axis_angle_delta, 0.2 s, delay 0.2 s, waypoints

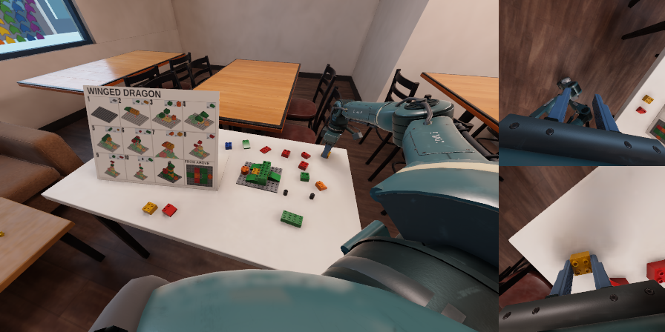R 448 -637 18, 0 0 -100, -39 92 0, 30. L 307 338 246, 0 0 -100, 82 -58 0, 40. Base. Head -30 44. Camera 101 -41 506, 63 -36 -69, -50 -87 0

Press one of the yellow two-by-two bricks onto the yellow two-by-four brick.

right position: 0.0 0.1 0.5; gripper: 0.0
left position: 0.0 0.0 0.0
base: 0.0 0.0 0.0
head: 0.1 0.0
